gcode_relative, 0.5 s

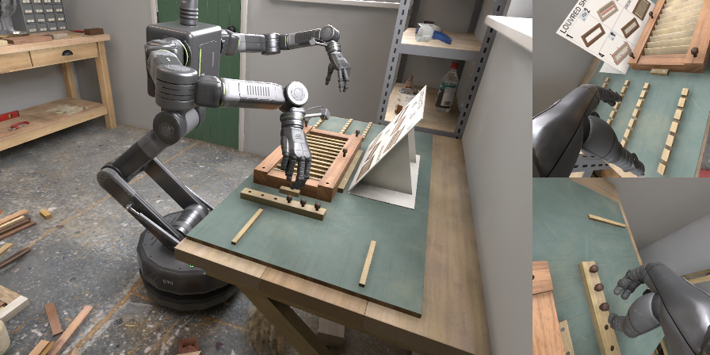R 517 -429 877, -15 -9 -98, 54 -84 0, 30, tips 15 24 124, 24 69 125, 7 70 125, -10 40 66, -22 39 59. L 547 338 963, 0 0 -100, -66 75 0, 96, tips 15 12 123, 24 -106 124, 6 -106 125, -10 -40 66, -22 -39 60. Base. Camera 642 -1271 1333, -20 86 -47, 97 26 5

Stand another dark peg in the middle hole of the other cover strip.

T1 G91 G1 X-2.4 Y-4.5 Z-16.4 A0.1 B0.0 C-0.8 S29.3
T2 G91 G1 X0.3 Y-0.1 Z-0.1
